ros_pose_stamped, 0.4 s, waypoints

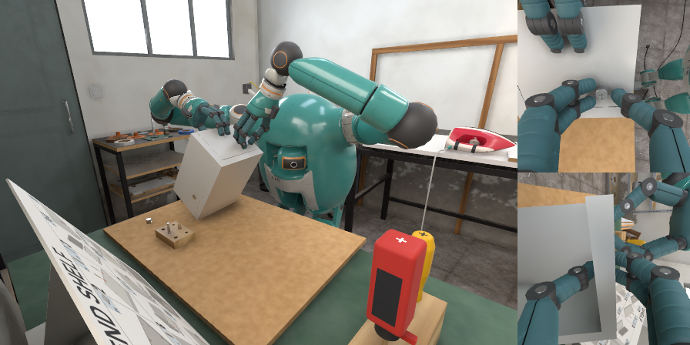R 425 -60 248, 13 85 -51, 8 50 86, 11, tips 0 -14 144, 12 14 146, -12 14 146. L 401 11 236, -5 -53 -85, -98 20 -6, 17, tips 0 17 145, 12 -17 147, -12 -16 147. Base. Camera 1002 434 391, -80 -51 -32, -54 84 -3
right_pose: {position: {x: 0.4254, y: -0.0600, z: 0.2480}, orientation: {x: 0.068, y: 0.865, z: 0.495, w: 0.037}}
right_gripper: {position: 0.0115}
right_thumb: {thumb_x: 0.0000, thumb_y: -0.0143, thumb_z: 0.1445}
right_index: {index_x: 0.0115, index_y: 0.0140, index_z: 0.1463}
right_middle: {middle_x: -0.0115, middle_y: 0.0144, middle_z: 0.1461}
left_pose: {position: {x: 0.4011, y: 0.0108, z: 0.2356}, orientation: {x: 0.602, y: -0.748, z: 0.199, w: 0.195}}
left_gripper: {position: 0.0165}
left_thumb: {thumb_x: 0.0000, thumb_y: 0.0170, thumb_z: 0.1455}
left_index: {index_x: 0.0115, index_y: -0.0167, index_z: 0.1469}
left_middle: {middle_x: -0.0115, middle_y: -0.0165, middle_z: 0.1470}
base: {forward: 0.0000, left: 0.0000, turn_left: 0.000}

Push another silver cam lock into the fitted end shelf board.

right_pose: {position: {x: 0.4258, y: -0.0603, z: 0.2490}, orientation: {x: 0.068, y: 0.865, z: 0.496, w: 0.038}}
right_gripper: {position: 0.0004}
right_thumb: {thumb_x: 0.0000, thumb_y: 0.0155, thumb_z: 0.1276}
right_index: {index_x: 0.0115, index_y: -0.0090, index_z: 0.1353}
right_middle: {middle_x: -0.0115, middle_y: -0.0093, middle_z: 0.1349}
left_pose: {position: {x: 0.4087, y: 0.0172, z: 0.2482}, orientation: {x: 0.605, y: -0.742, z: 0.225, w: 0.184}}
left_gripper: {position: 0.0168}
left_thumb: {thumb_x: 0.0000, thumb_y: 0.0172, thumb_z: 0.1455}
left_index: {index_x: 0.0115, index_y: -0.0174, index_z: 0.1469}
left_middle: {middle_x: -0.0115, middle_y: -0.0166, middle_z: 0.1470}
base: {forward: 0.0003, left: 0.0001, turn_left: 0.000}
